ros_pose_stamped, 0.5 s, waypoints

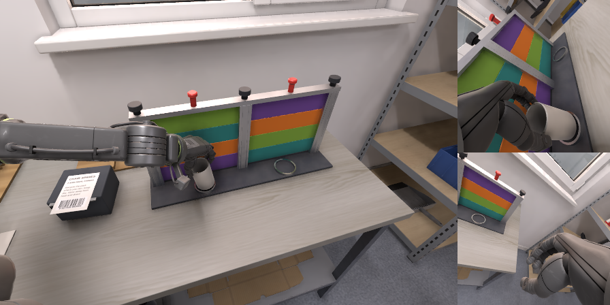R 444 -258 324, 0 0 -100, 99 15 0, 21, tips 13 22 104, 20 56 105, 6 57 106, -8 34 55, -18 33 50. L 487 233 96, 24 12 -96, -90 40 -18, 46, tips 12 -8 105, 20 -67 105, 5 -67 105, -9 -35 48, -18 -34 44. Base. Head 20 41. Camera 132 28 498, 71 25 -66, 34 -94 0
right_pose: {position: {x: 0.4435, y: -0.2580, z: 0.3235}, orientation: {x: -0.651, y: -0.759, z: 0.000, w: 0.001}}
right_gripper: {position: 0.0214}
right_thumb: {thumb_x: 0.0131, thumb_y: 0.0222, thumb_z: 0.1040}
right_index: {index_x: 0.0198, index_y: 0.0557, index_z: 0.1049}
right_middle: {middle_x: 0.0059, middle_y: 0.0567, middle_z: 0.1058}
right_ring: {ring_x: -0.0084, ring_y: 0.0337, ring_z: 0.0553}
right_little: {little_x: -0.0181, little_y: 0.0327, little_z: 0.0500}
left_pose: {position: {x: 0.4870, y: 0.2332, z: 0.0956}, orientation: {x: -0.547, y: 0.826, z: -0.018, w: 0.136}}
left_gripper: {position: 0.0464}
left_thumb: {thumb_x: 0.0123, thumb_y: -0.0081, thumb_z: 0.1046}
left_index: {index_x: 0.0202, index_y: -0.0671, index_z: 0.1049}
left_middle: {middle_x: 0.0048, middle_y: -0.0671, middle_z: 0.1049}
left_ring: {ring_x: -0.0085, ring_y: -0.0352, ring_z: 0.0484}
left_little: {little_x: -0.0182, little_y: -0.0342, little_z: 0.0437}
base: {forward: 0.0000, left: 0.0000, turn_left: 0.000}
head: {pan: 0.343, tilt: 0.722}

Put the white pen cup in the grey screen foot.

right_pose: {position: {x: 0.4435, y: -0.2581, z: 0.3235}, orientation: {x: -0.651, y: -0.759, z: 0.000, w: 0.001}}
right_gripper: {position: 0.0220}
right_middle: {middle_x: 0.0059, middle_y: 0.0567, middle_z: 0.1057}
right_little: {little_x: -0.0179, little_y: 0.0327, little_z: 0.0501}
left_pose: {position: {x: 0.4830, y: 0.2346, z: 0.0914}, orientation: {x: -0.547, y: 0.826, z: -0.013, w: 0.133}}
left_gripper: {position: 0.0317}
left_thumb: {thumb_x: 0.0132, thumb_y: -0.0159, thumb_z: 0.1047}
left_index: {index_x: 0.0198, index_y: -0.0632, index_z: 0.1044}
left_middle: {middle_x: 0.0048, middle_y: -0.0651, middle_z: 0.1047}
left_ring: {ring_x: -0.0086, ring_y: -0.0354, ring_z: 0.0483}
left_little: {little_x: -0.0175, little_y: -0.0342, little_z: 0.0444}
base: {forward: -0.0001, left: 0.0001, turn_left: 0.000}
